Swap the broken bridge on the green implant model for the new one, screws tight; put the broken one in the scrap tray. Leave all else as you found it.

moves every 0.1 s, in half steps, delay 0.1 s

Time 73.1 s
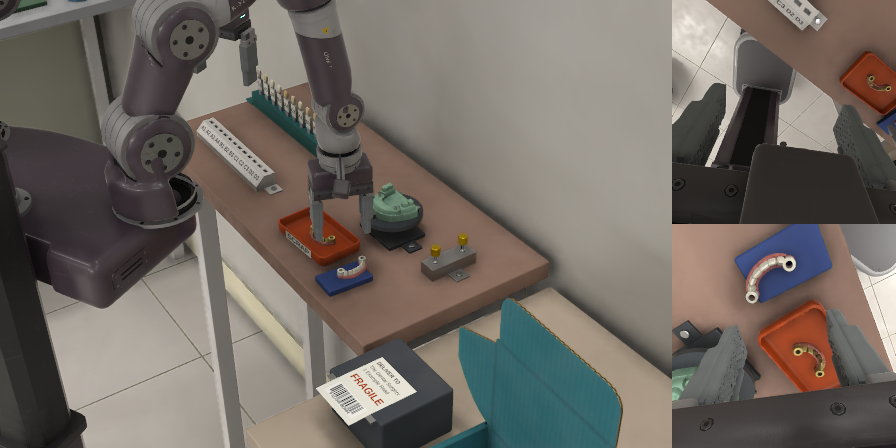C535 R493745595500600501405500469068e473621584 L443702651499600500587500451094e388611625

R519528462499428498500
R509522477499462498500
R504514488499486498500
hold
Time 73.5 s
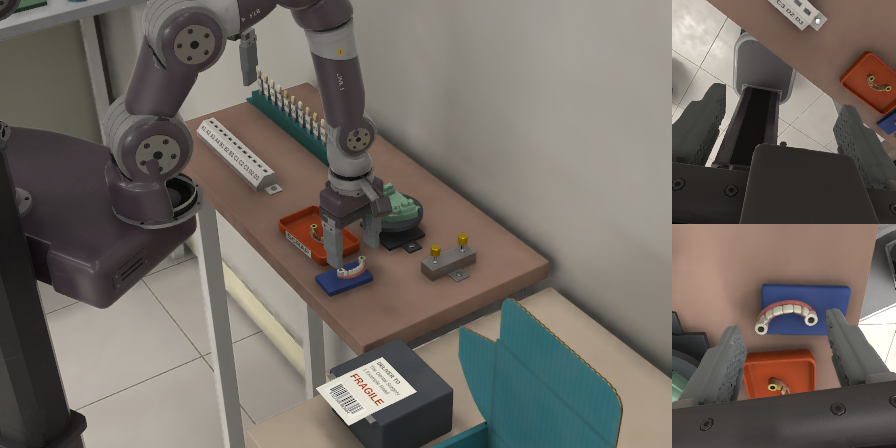C535 R497750588500600501426500433068e479626580 L443702651499600500587500451094e388611625

hold
hold
R496514498500498500500
R498528497
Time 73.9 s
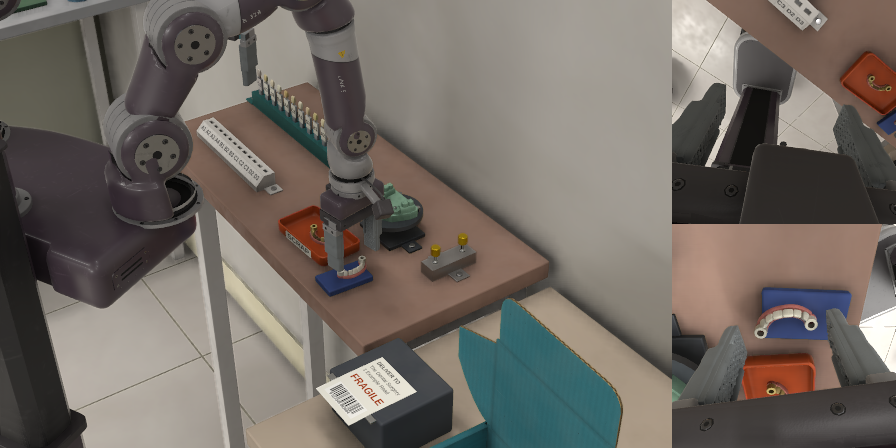C535 R497752588500600500427500432068e480627580 L443702651499600500587500451094e388611625

R499530498
R499522498
R497512499
hold
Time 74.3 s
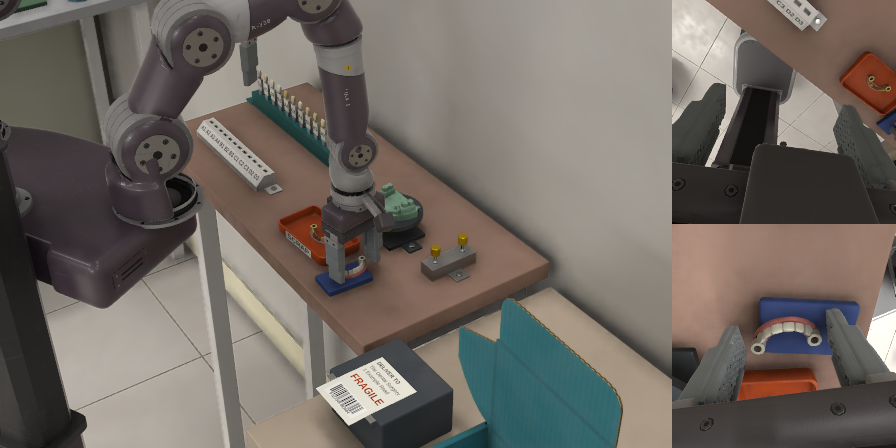C535 R498757588500600500427500432068e483631581 L443702651499600500587500450094e388611625

hold
hold
R497498499500500500486
hold
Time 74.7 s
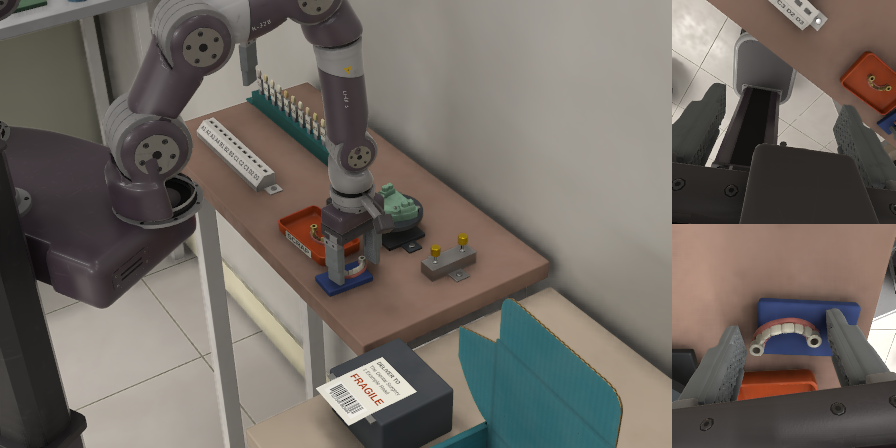C535 R497757588500600500427500432068e483632581 L443702651499600500587500451094e388611625

hold
hold
R497494499
R497484499500500500495
R498470501500504500500
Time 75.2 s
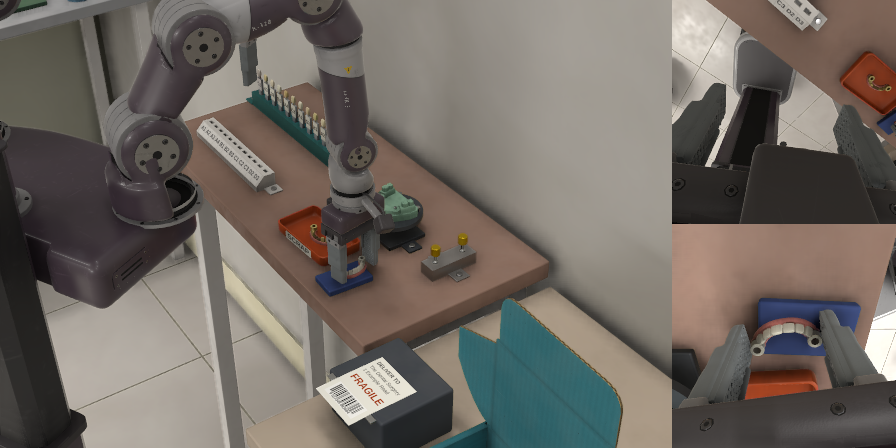C535 R498757588500600500427500432058e483632581 L443702651499600500587500451094e388611625

R500450504500518500500
R503434512500538500500
R508428528500570500500
R514436544498596501500
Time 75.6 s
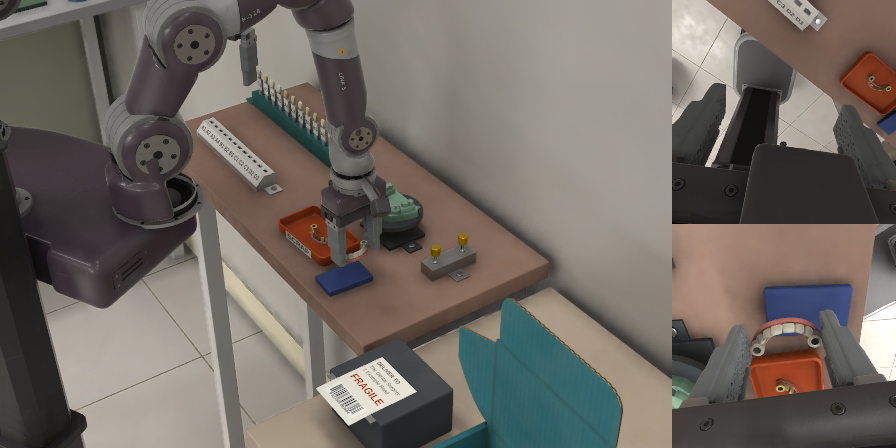C535 R498748589500600500418501442058e478624580 L443702651499600500587500451094e388611625

R522448557498610501500
R525460565500614500500
R526474571500614500500
R527486573502612499500
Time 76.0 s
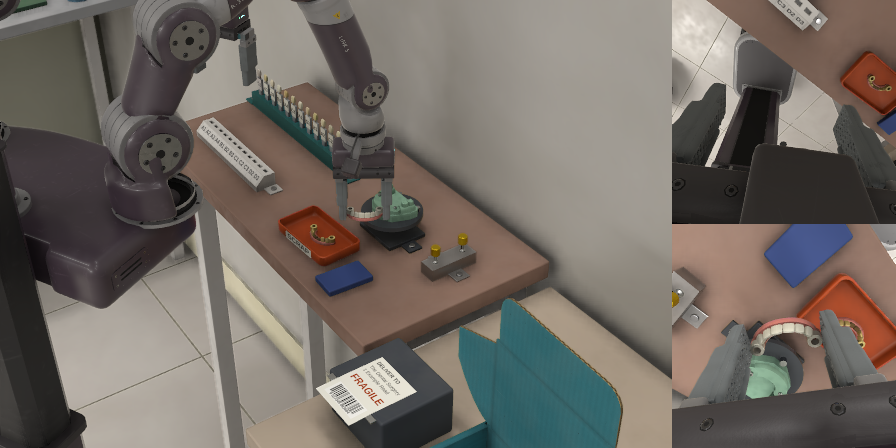C535 R503736600500600499401500513058e472619583 L443702651499600500587500451094e388611625

R524500568502604499500
R521508560502590499500
R512510542502560499500
R508508523502528499500
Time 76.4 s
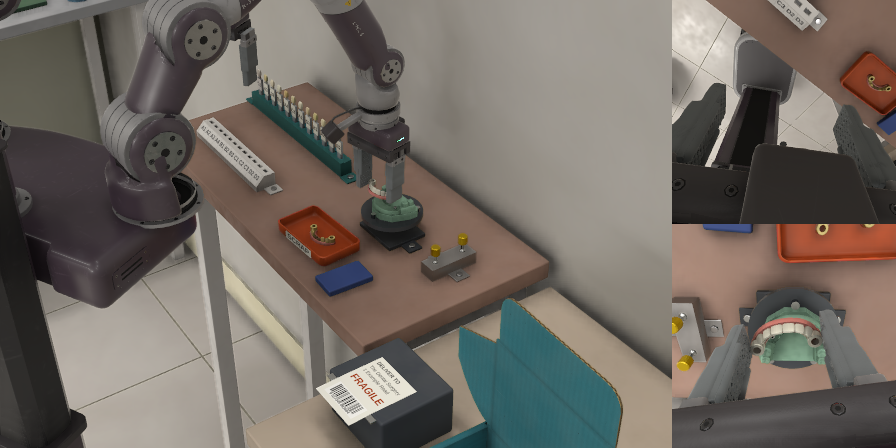C535 R508736614500600499435500576058e474623590 L443702651499600500587500451094e388611625

R501504509502508499500
R498502501500502500500
hold
R497498499
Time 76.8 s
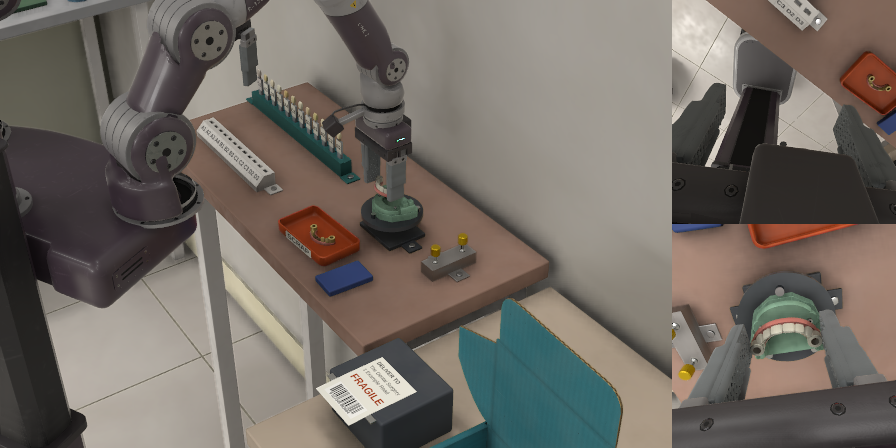C535 R510737618500600500446500584058e475625592 L443702651499600500587500451094e388611625

R497500499
R497512499
R496522498
R496524498
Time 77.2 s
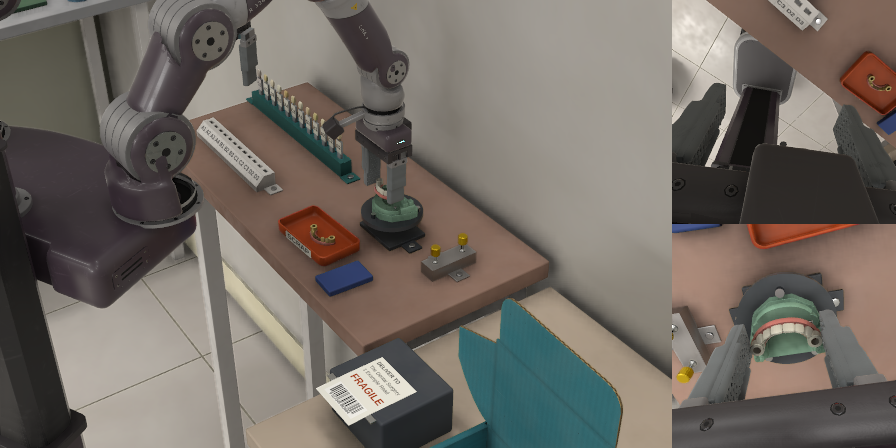C535 R510739618500600500446500584058e476626593 L443702651499600500587500451094e388611625

R496520498
R497510499
hold
R496498500
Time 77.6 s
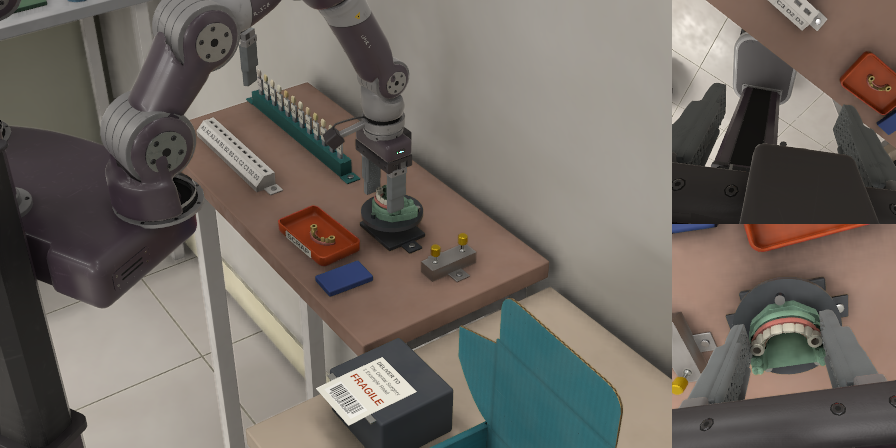C535 R510743618500600500446500584058e477629594 L443702651499600500587500451094e388611625

R494498499
hold
R496500498
R498500497
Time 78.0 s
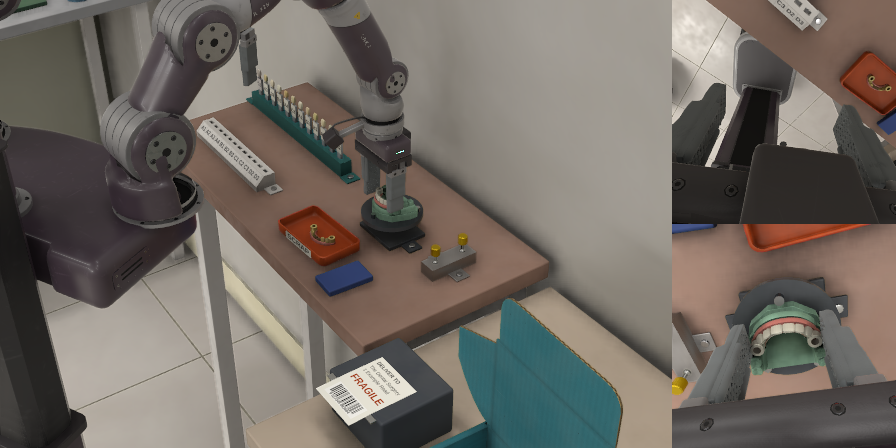C535 R510743618500600500446500584058e477629594 L443702651499600500587500451094e388611625

hold
R497500499
R497502499
hold
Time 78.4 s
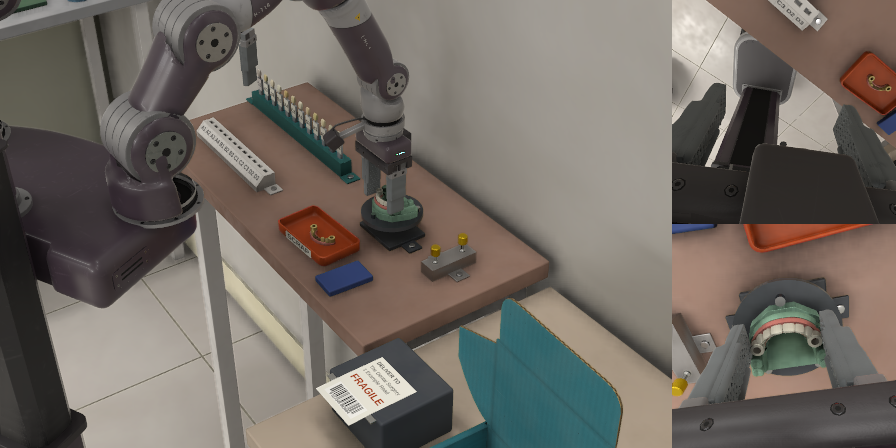C535 R510744617500600500446500584058e477629594 L443702651499600500587500451094e388611625

hold
R497500499500500500510
hold
hold
hold
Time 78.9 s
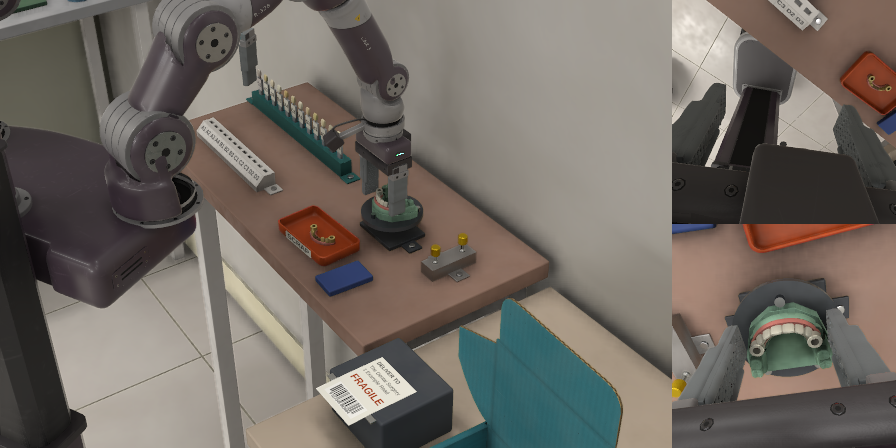C535 R510744617500600500446500584068e478629594 L443702651499600500587500451094e388611625

R497488499
R496474498
R506464487500488500460
R521462465500466500460
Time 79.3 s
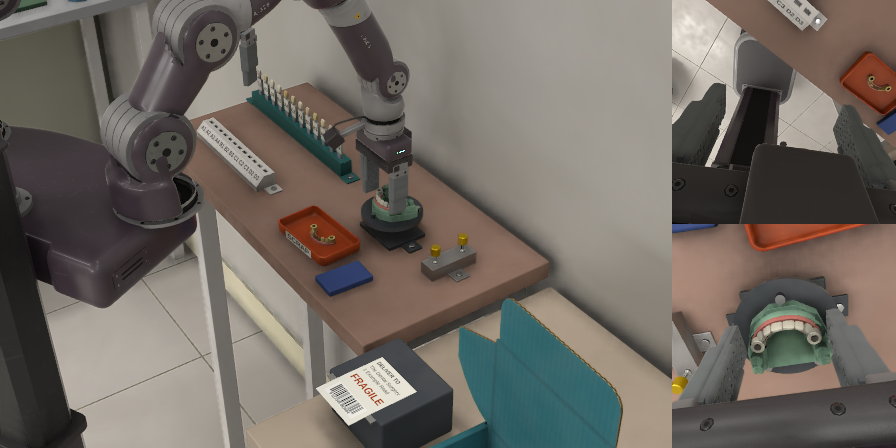C535 R510741617500600500445500584068e477627592 L443702651499600500587500451094e388611625

R540470444500442500465
R555480427500422500500
R560496419500412500500
R557512421500408500500
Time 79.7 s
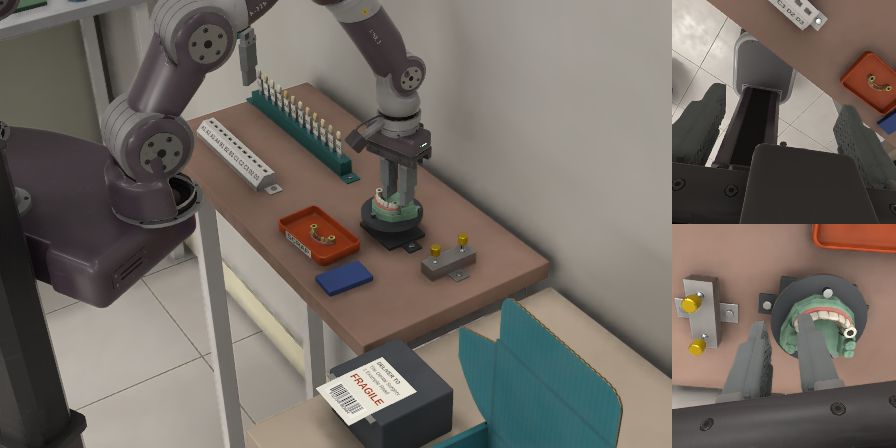C535 R519736605500600500414500551025e481625583 L443702651499600500587500451094e388611625

R549524431501412497500
R537532446499418498500
R524532463499438498500
R512524478499466498500
